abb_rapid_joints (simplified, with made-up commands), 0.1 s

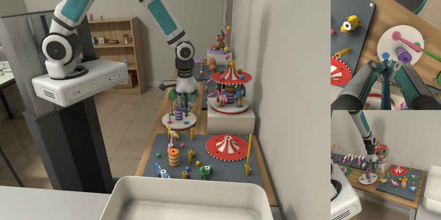R joints -38 31 118 0 31 -52, 417 283 73, 0 0 -100, 0 100 0, 1, tips 0 -8 146, 8 -2 147, 4 8 148, -5 7 147, -8 -3 147. Torso joints 722. Base. Camera 908 -453 533, -56 69 -46, 79 61 -7
MoveAbsJ [-38.2,31.0,118.4,0.4,30.8,-52.3], v10, fine, tool0;
g_MoveTo 1.0;
Set_thumb [0.0,-7.7,146.4];
Set_index [8.3,-2.0,147.1];
Set_middle [4.1,7.9,148.0];
Set_ring [-5.1,7.2,147.4];
Set_little [-7.8,-2.5,146.8];
Set_torso [721.6];
Set_base [0.0,0.0,0.0];

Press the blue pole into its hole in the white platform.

MoveAbsJ [-38.3,31.9,118.8,-0.5,29.0,-51.4], v40, fine, tool0;
g_MoveTo 0.4;
Set_thumb [0.0,5.4,138.4];
Set_index [-4.4,1.0,139.4];
Set_middle [-6.9,-6.2,137.0];
Set_ring [5.0,-6.4,136.8];
Set_little [7.8,2.1,136.3];
Set_base [-0.2,0.1,0.0];
